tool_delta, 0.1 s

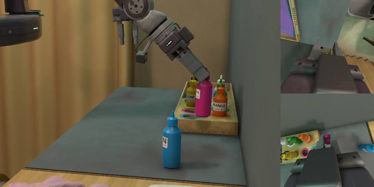R 151 166 999, 69 71 -13, -19 1 -98, 21. L -39 137 1530, 8 100 -2, -98 8 17, 40. Base. Camera 337, 0 21 98, 100 -1 0

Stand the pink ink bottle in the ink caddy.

R491459487506500494494 L500500500500500500500 B500500500
